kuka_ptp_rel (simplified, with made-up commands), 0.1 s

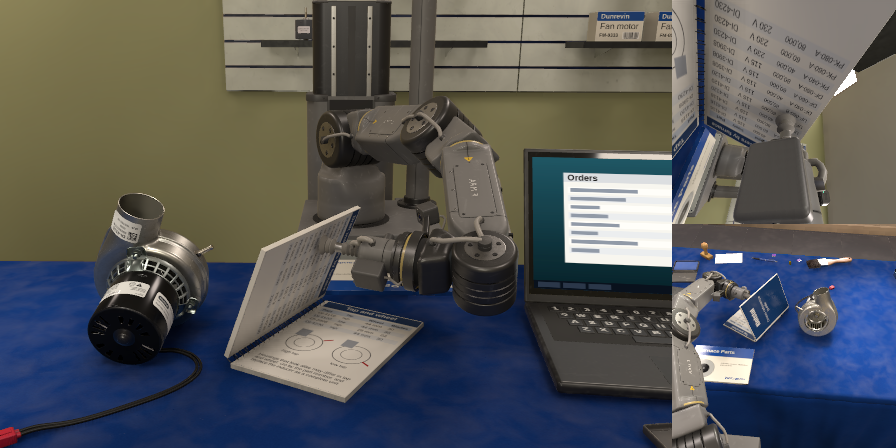R joints -29 78 -44 47 -38 109 -14, 616 -41 119, -40 -92 3, 55 -21 81, 40. Torso joints 345. Camera 1365 -17 355, -96 -1 -27, -1 100 0

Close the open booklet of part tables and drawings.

PTP_REL {A1 -0.10, A2 -0.10, A3 1.55, A4 -1.64, A5 1.92, A6 -1.05, A7 1.19}
